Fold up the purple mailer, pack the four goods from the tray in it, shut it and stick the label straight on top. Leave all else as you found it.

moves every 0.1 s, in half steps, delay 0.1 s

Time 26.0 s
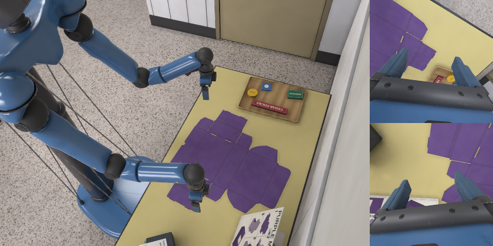C554 R481822383500600500518500598094e402770398 L495806517500600500518500598094e419772515

hold
B501503497
B504510490
B508521479
B512531469
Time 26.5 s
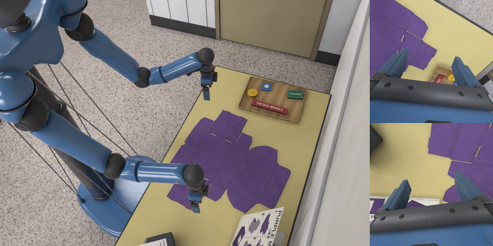C554 R480822382500600500521500598094e403770400 L498806515500600500521500598094e423772517

B516539461
B520546454
R503500503 L503502503 B523552448
B524556443
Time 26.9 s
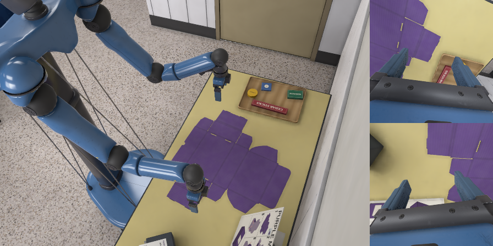C554 R480821382500600500534500594094e406770411 L516806512500600500534500594094e442772523

B525558440
B526559439
B526558440
B525555443
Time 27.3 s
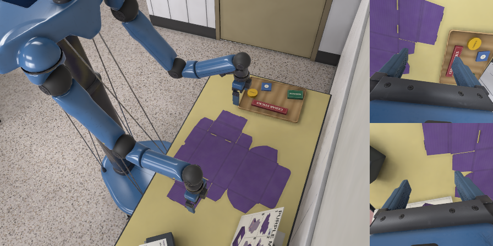C554 R479821381500600500551500586094e411770423 L539806502500600500551500586094e468772527

B522551447
B519546453
B516539460
B512530469
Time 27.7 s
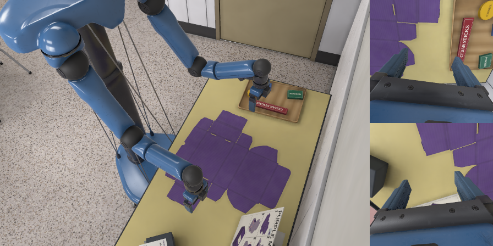C554 R479822381500600500563500577094e417770432 L556807491500600500563500577094e488772526

B508520479
B504510489
hold
hold
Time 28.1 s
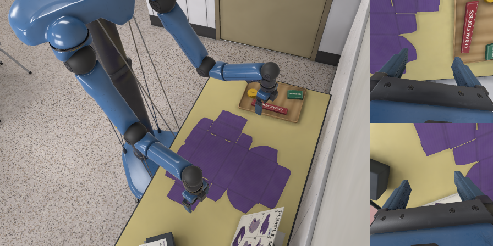C554 R478822380500600500567500575094e419770434 L560807487500600500567500575094e494772525

hold
hold
hold
hold
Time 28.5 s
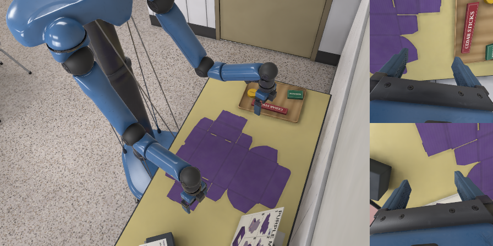C554 R477822380500600500566500575094e419770434 L559806487500600500566500575094e494772525

hold
hold
hold
R504514507500498500460 L469522485497496497500
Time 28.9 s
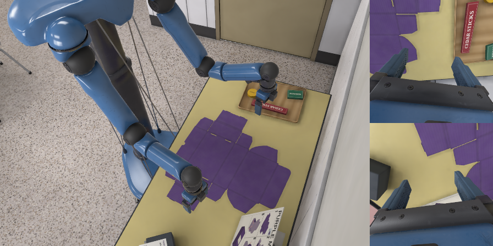C554 R478822380500600500566500575094e419770434 L559806487500600500566500575094e494772525

R511528514501494499460 L440546472494494494500
R514532517501492499460 L427556468496492493500
R514532517501492499500 L427552468496490493500
R514532514501494499460 L426552469494492494500
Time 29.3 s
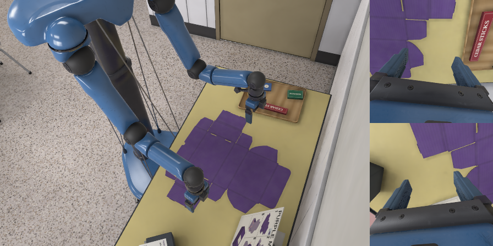C554 R480829384500600501562499578076e420770435 L545817481505600497562499579094e480779529

R514530514500494500460 L424552470494492497500
R514530514500492500460 L424550473499490501500
R515532516501492499460 L421546476501490504500
R515532516500494497460 L417542475503490509500
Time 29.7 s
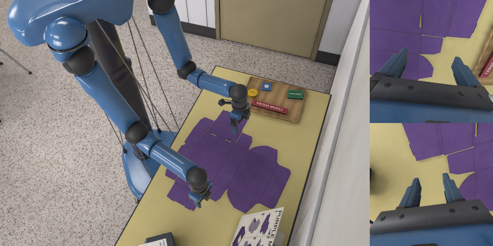C554 R484836387501600502558498581033e422770436 L528829474505600496556500583094e469782533

R512532516500494497467 L417540475504492510500
R512532516501494499500 L417542475504496507500
R514530514501494499500 L418544470503498506500
R512530516501492499500 L421546468501498501500
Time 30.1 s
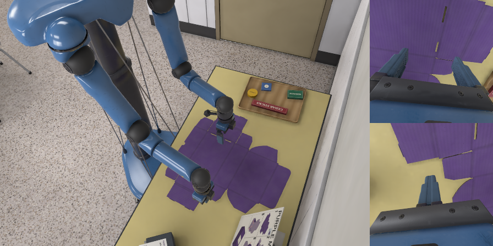C554 R487843390502600503554497584000e423769436 L509838468500600500552500585094e464783534

R512530516501492499500 L430544471500498500500
R508518509 L456526481
hold
L500500500
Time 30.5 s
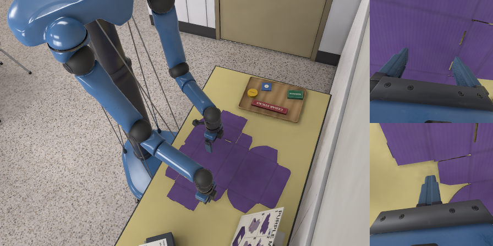C554 R489847392502600503551496586000e425768436 L499844464501600500551500586094e461784535

hold
hold
hold
L499524501
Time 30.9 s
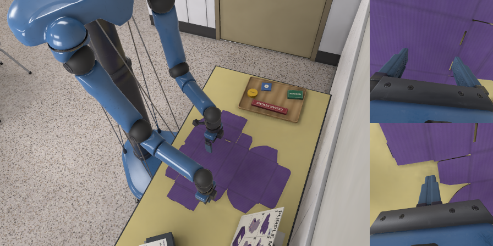C554 R488847392502600503551496586000e425768436 L499844464500600500552500586094e461784535

L499548504501498501500
L500546503
L500534500
L500532500
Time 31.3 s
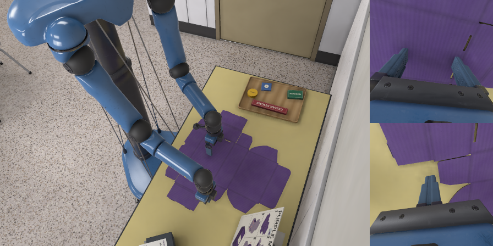C554 R488847392502600503551496586000e425768436 L499854465500600501551500586094e462783534

L500530500
L500524500
hold
hold
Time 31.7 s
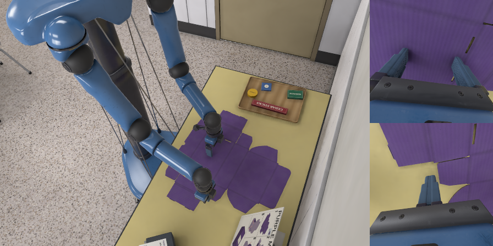C554 R488847393503600503551496586000e425768436 L499855465500600500551500586094e462783533

R503532500497500503500
R500556503494500506500
R503546503
R506524503
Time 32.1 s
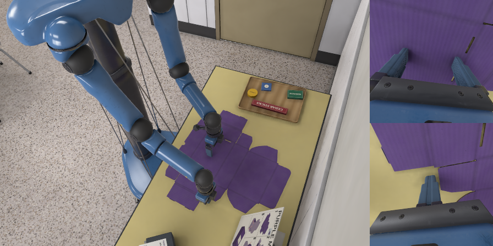C554 R488855394500600500551500586000e428766435 L499855465500600500551500586094e462783533

R508510506 L500526500
R510506510
R508506509
R507506504
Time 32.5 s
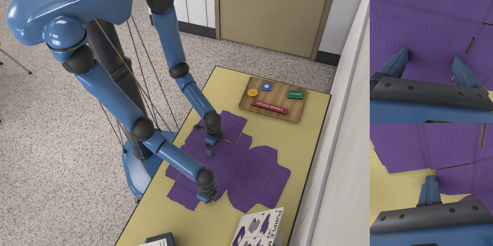C554 R489855395500600500551500586000e429765436 L499855465500600500551500586094e462783533

R506504503
R506500503
R506496503
R506492503
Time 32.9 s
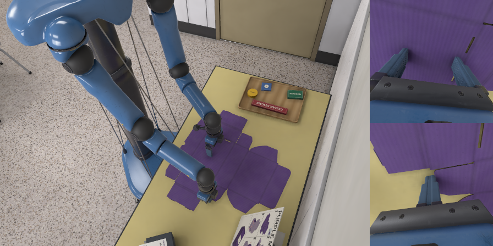C554 R489855395500600500551500586000e428766437 L499855465500600500551500586094e462783533

R507484504
R508476506
R510468510
R514464517
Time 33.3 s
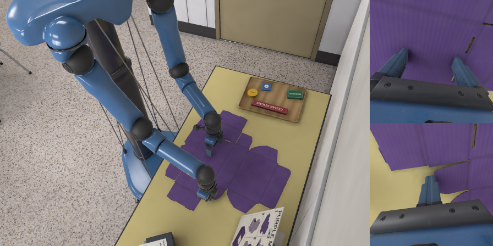C554 R489849396500600500551500586000e426768438 L499855465500600500551500586094e462783533

R519460526
R526460536
R532468547
R536478554
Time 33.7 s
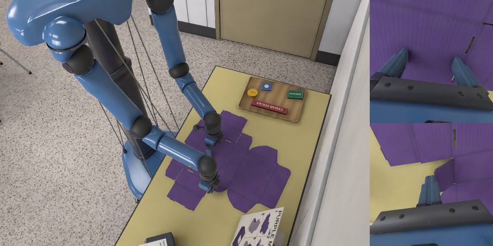C554 R494840403500600500551500586000e426770443 L499855465500600500551500586094e462783533

R540490559
R541498557
R539514554
R536528552
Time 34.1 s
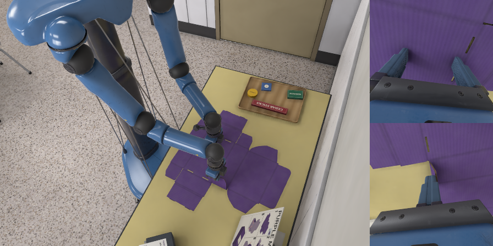C554 R502839416500600500551500586000e430769447 L499855465500600500551500586094e462783533

R530538543
R522542531
R515540516503500497500
R507538504506500497500
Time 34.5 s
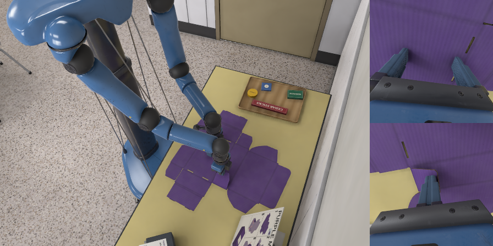C554 R506847424501600501551499586000e434767449 L499855465500600500551500586094e462783533

R501532496
R499522490501500499500
R495494483
R490468476
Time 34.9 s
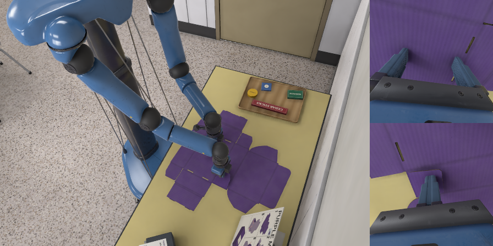C554 R505850423502600502551497586000e434766448 L499855465500600500551500586094e462783533

R484458463
R477462453
R473474446
R467486446
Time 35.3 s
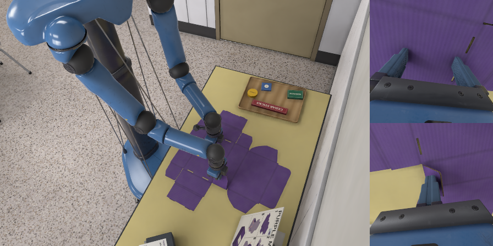C554 R500841414502600502551497586000e428769446 L499855465500600500551500586094e462783533

R441498457
R417506472
R403514494
R399520514
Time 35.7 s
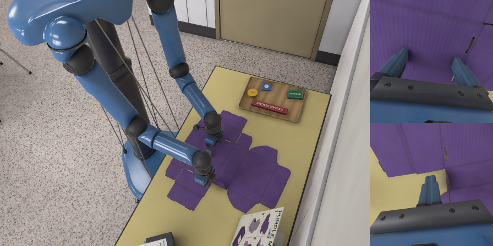C554 R483841408502600502551497586000e414777448 L499855465500600500551500586094e462783533

R401524527
R401522529
R399522531
R400524532
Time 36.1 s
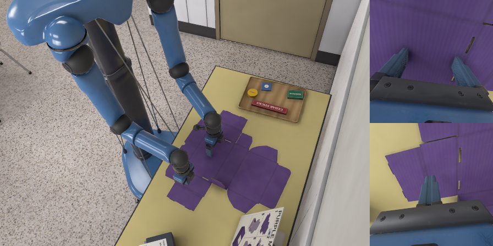C554 R459845415502600502551497586000e394784460 L499855465500600500551500586094e462783533

R402524531
R409520527
R446514516
R484506504
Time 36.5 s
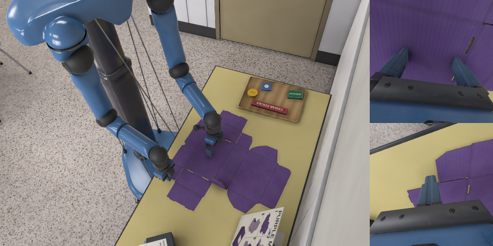C554 R441849422502600502551497586000e379785471 L499855465500600500551500586094e462783533

hold
hold
hold
hold
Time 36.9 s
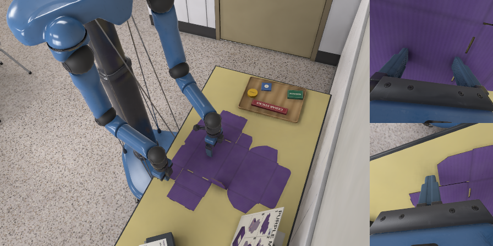C554 R441849421502600502551497586000e379785471 L499855465500600500551500586094e462783533

R504504496
R507506493
hold
hold
R504506499
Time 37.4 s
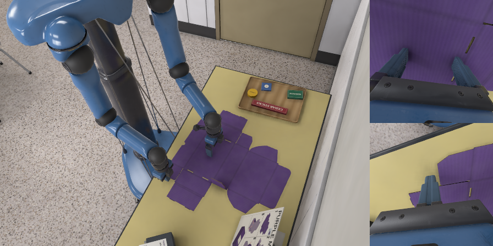C554 R441850421502600502551497586000e379785470 L499855465500600500551500586094e462783533

R506522497499498501500
R509536494496498504500
R509532497
R507520502
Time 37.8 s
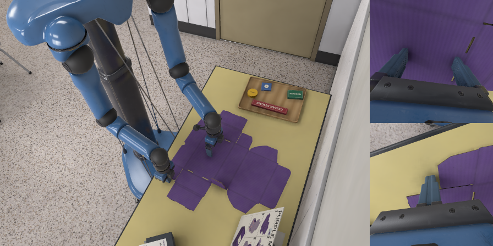C554 R442855421500600500551500586000e380785469 L499855465500600500551500586094e462783533

R507510507
R511508511
R510508510
R507508507
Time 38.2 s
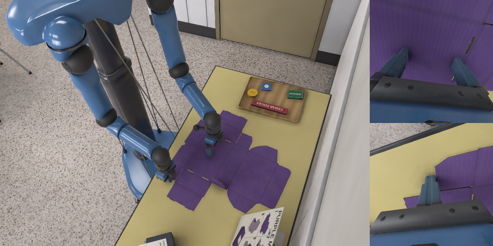C554 R443855422500600500551500586000e380785469 L499855465500600500551500586094e462783533

R507506504
R506504503
R504498501
R506492503
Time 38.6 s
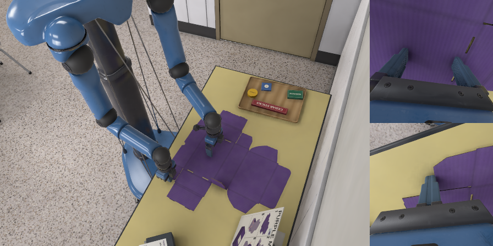C554 R443855423500600500551500586000e380785470 L499855465500600500551500586094e462783533

R506484503
R507476507
R510468510
R514464517
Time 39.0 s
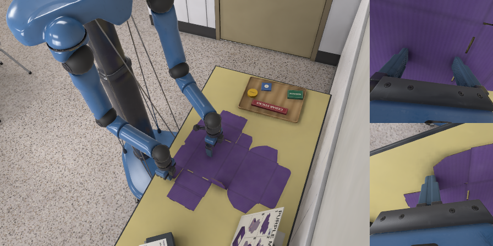C554 R444850423500600499551501586000e380785470 L499855465500600500551500586094e462783533

R519460526
R525458537
R532466547
R536478557
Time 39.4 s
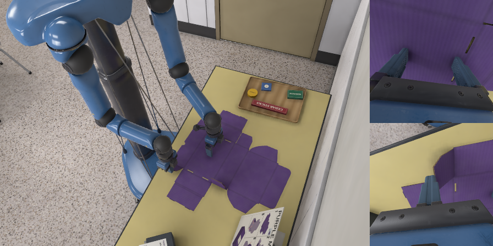C554 R448840431500600499551501586000e379785470 L499855465500600500551500586094e462783533

R539490560
R540498559
R537514556
R535526550
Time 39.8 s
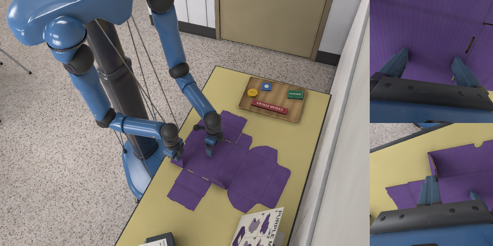C554 R456839444500600500551500586000e380785469 L499855465500600500551500586094e462783533

R529536541
R524542533
R515540519504500499500
R507536504506500497500
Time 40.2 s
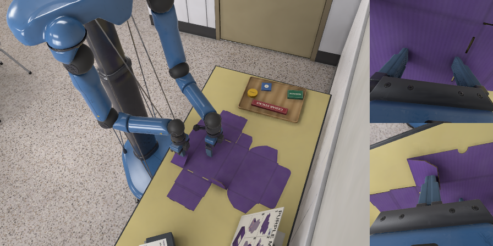C554 R460848452500600501551499586000e382785468 L499855465500600500551500586094e462783533

R503532494
R499522490501500499500
R495492483
R489466474
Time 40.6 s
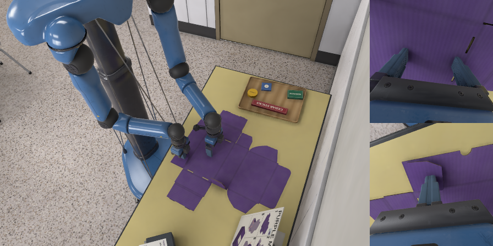C554 R459850450502600502551497586000e381785468 L499855465500600500551500586094e462783533

R484456463
R477460453
R474472447
R476486440
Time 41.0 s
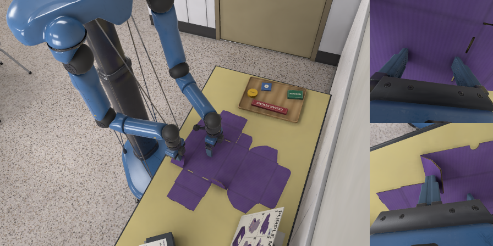C554 R454842441502600502551497586000e379785469 L499855465500600500551500586094e462783533

R487498418
R502508395
R510516387
R512522386
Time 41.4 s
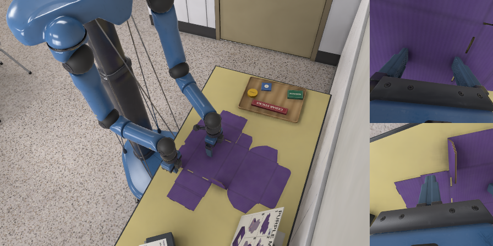C554 R452842421502600503551496586000e386785465 L499855465500600500551500586094e462783533

R512526386
R512526386
R512526386
R512526394
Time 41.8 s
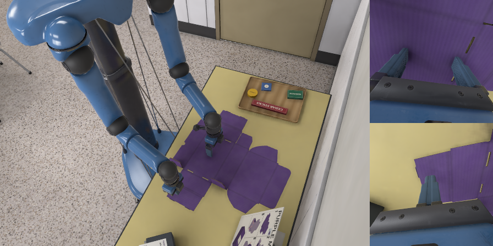C554 R454848396502600503551496586000e398782452 L499855465500600500551500586094e462783533

R508516434
R506506477
hold
R504502499
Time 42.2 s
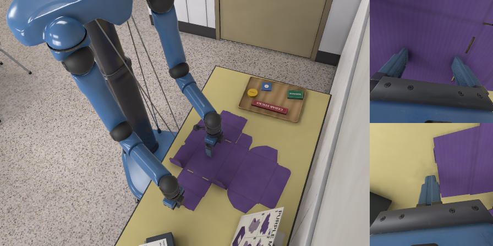C554 R454849388502600502551497586000e402780446 L499855465500600500551500586094e462783533

R504506496
R503524497499500501500
R503538500496500504500
R504534501
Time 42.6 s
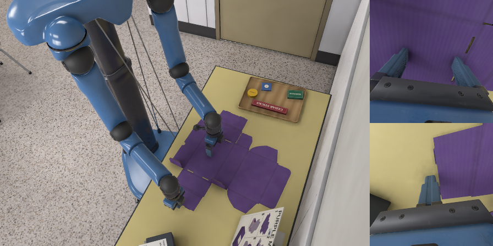C554 R454853388501600501551499586000e402780446 L499855465500600500551500586094e462783533

R507522502
R508512506
R510508510
R510508510
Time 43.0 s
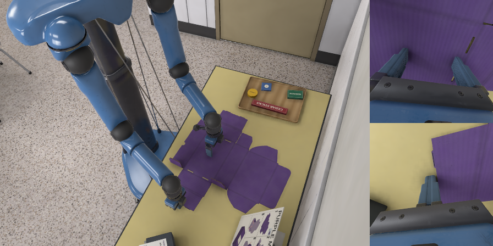C554 R455855389500600500551500586000e402780446 L499855465500600500551500586094e462783533

R508508506
R507506504
R507502504
R507498504
